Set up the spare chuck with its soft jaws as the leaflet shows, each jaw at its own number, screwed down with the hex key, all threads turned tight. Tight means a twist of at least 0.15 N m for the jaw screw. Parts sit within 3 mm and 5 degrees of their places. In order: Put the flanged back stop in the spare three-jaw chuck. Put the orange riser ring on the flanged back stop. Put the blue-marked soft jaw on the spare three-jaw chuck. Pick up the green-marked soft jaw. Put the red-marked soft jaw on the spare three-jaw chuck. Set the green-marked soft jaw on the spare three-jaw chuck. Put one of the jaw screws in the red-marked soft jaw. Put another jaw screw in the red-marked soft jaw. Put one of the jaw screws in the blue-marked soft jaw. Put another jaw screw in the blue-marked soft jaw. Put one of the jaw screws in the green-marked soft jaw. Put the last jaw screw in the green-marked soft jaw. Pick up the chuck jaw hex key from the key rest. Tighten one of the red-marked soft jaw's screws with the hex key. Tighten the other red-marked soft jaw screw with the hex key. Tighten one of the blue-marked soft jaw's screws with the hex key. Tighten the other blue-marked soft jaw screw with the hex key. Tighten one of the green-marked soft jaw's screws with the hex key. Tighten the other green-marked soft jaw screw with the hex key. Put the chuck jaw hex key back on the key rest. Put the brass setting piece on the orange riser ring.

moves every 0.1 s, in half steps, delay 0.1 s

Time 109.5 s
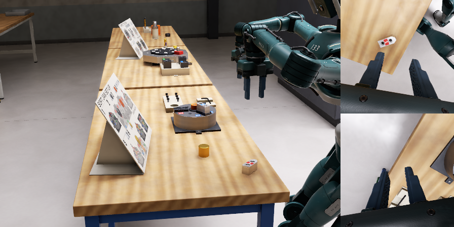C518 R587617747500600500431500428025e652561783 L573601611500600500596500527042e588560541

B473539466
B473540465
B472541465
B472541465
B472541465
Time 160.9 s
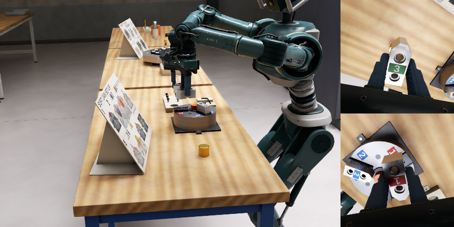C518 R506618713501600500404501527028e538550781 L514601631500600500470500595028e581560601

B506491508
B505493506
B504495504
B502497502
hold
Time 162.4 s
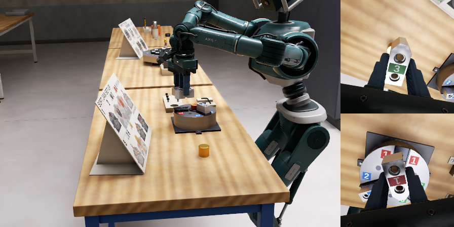C518 R509624718500600500461500592028e536545784 L513601632500600500469500595028e581560603

R513528509500560500500
R510542507500534500500
R504548504501512501500
R501534501
hold
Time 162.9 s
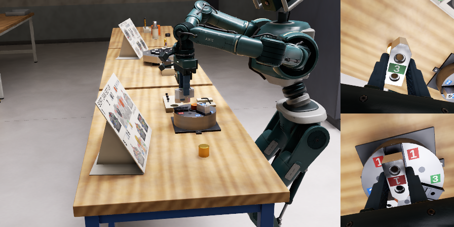C518 R511634720500600500490500599028e535546783 L513601632500600500469500595028e581560603

hold
hold
R500500500
R500506500
R500510500
R499510501
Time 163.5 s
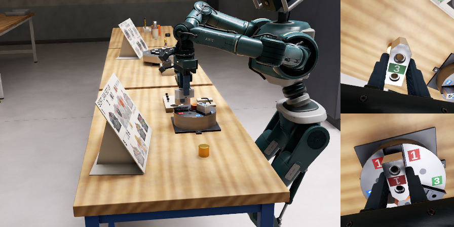C518 R511636720500600500489500599028e535547783 L513601632500600500469500595028e581560603

R499508501497500500500
R500508500
R500510500
R500510500
R500510500
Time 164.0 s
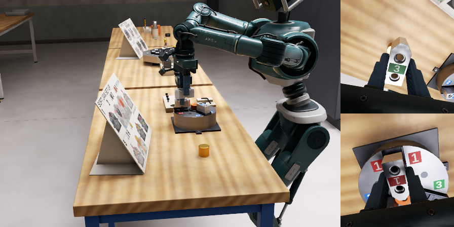C518 R511638720500600499489501599028e534549783 L513601632500600500469500595028e581560603

R500510500
R500510500
R500510500
R500508500
hold
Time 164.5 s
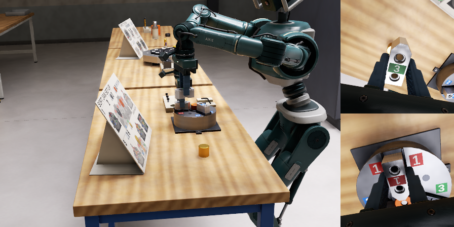C518 R511641720500600499489501599028e534550783 L513601632500600500469500595028e581560603

R500500500
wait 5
R500500500500500500514
hold
hold
hold
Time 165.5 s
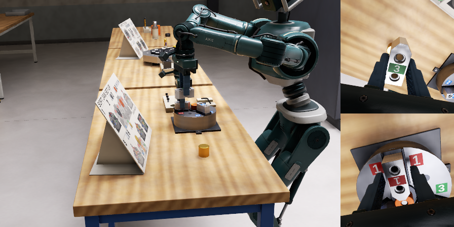C518 R511641720500600499489501599042e534550783 L513601632500600500469500595028e581560603

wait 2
R500464503 L508512551500488500500
R501430511 L519524601500476500500
R505430545 L524528622500474500500
R509454582 L522526621503472500500e462488530
R510470604 L521528619503472500500
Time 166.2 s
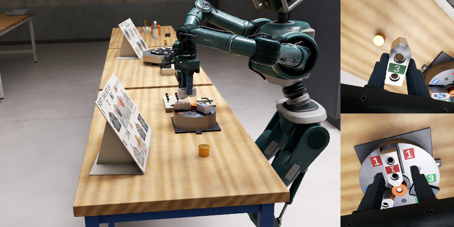C518 R512628726500600499489501599042e538542794 L517606652500600499454501589028e574559608

R511480613 L521528619501472499500
R512484614501500499500e536504609 L521528619501472499500
R512484614e542516609 L522528618500472500500
R511482613e549530610 L522528618501472501500
R512484614e556538605 L522526618503472500500
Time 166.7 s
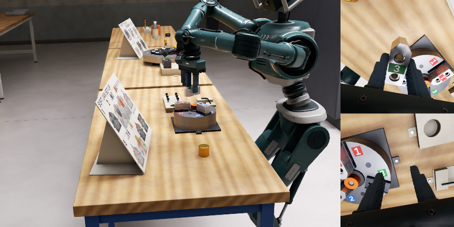C518 R515623757500600499489501599042e549544824 L522614685500600498432501573028e559556623

R512484614501500499500e561548599 L522528618501472499500
R511484616e568548589 L522528618501472499500
R511484616 L521528617501472501500
R509484606501500499500 L519528615501472501500e465500601
R507490566 L519532610500474500500e471506600
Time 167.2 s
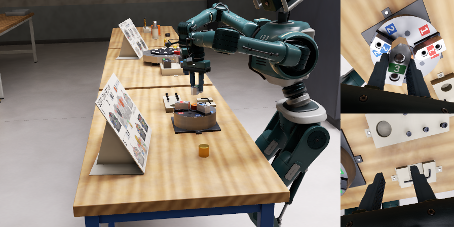C518 R518618788500600499489501599042e568556847 L528622717500600499415501552028e546556649

R502498524e512514511 L517538594501478499500e479514589
L511550556503486500500
L504552520
L499532501
L499510499
